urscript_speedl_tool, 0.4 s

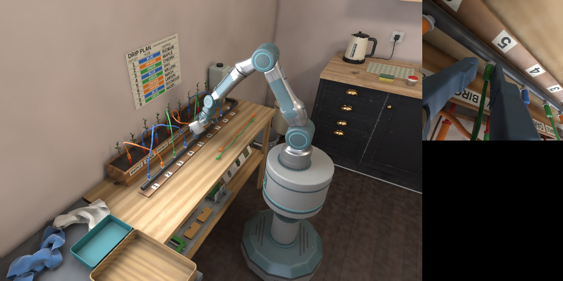R -98 937 1308, -41 91 3, -10 -1 -99, 24. Base. Camera 1001, -1 60 80, 100 1 0

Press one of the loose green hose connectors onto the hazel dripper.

speedl(in_tool([0.085, 0.003, -0.077, 0.04, 0.10, -0.10]), a=5)
rq_move(186)
set_base([0.000, 0.000, 0.000])
